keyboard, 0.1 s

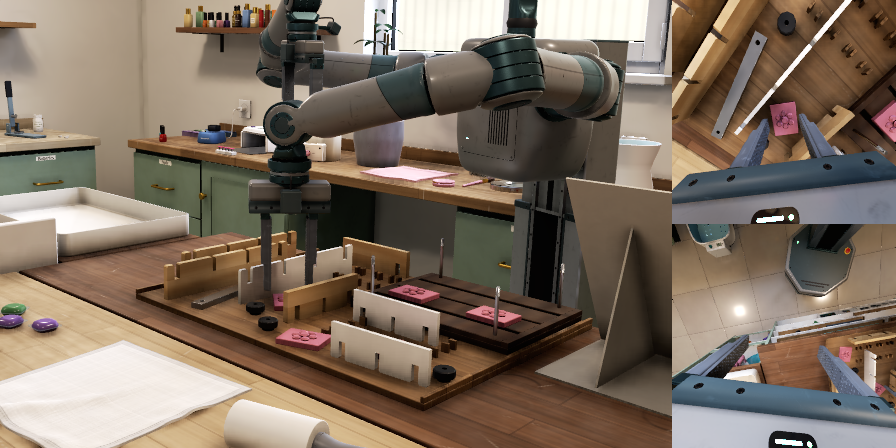R -74 152 1837, 0 100 0, 46 0 -89, 128. L -68 376 1297, 0 100 0, 99 0 12, 56. Base. Camera 425, 1 21 98, 100 -3 0

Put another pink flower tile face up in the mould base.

L> f1 s1
